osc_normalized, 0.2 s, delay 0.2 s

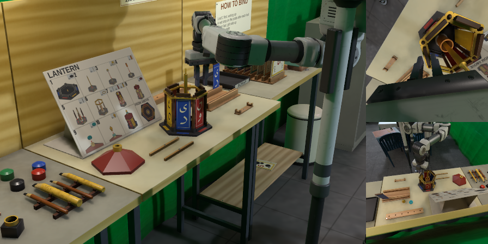R 651 222 165, 0 0 -100, 18 98 0, 20. Base. Camera -686 1158 677, 78 -50 -38, -54 -84 0

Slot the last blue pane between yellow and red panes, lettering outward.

[0.196, -0.194, 0.052, 0.000, -0.008, -0.195, 0.42, 0.000, 0.000, 0.000]
